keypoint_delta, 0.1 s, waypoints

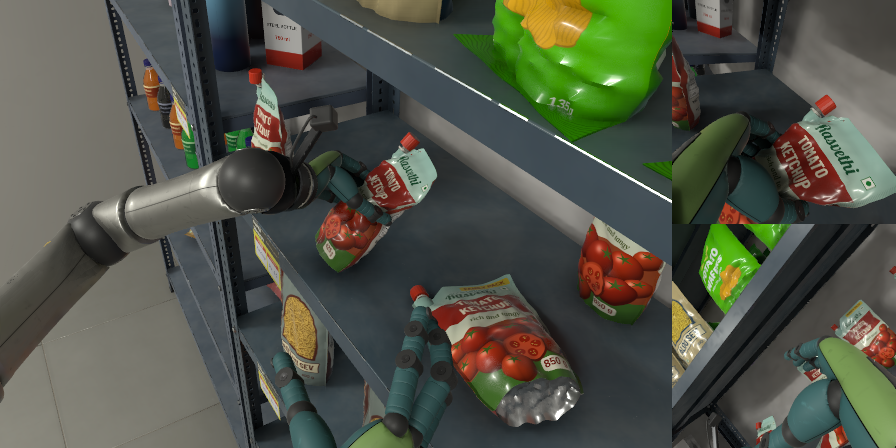R 6 363 339, -6 -16 98, 93 -37 -1, 96, tips 15 -12 123, 21 106 124, 4 106 125, -13 107 122, -28 104 102. L 48 484 719, 77 63 9, 11 1 -99, 52, tips 15 -7 124, 21 -75 125, 4 -73 126, -13 -75 122, -27 -88 110. Camera 1800, -1 59 81, 100 2 0

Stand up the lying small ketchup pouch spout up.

R500500500 L474505497529458534523458503t500492500i500503500m500503499r501500500l500498499
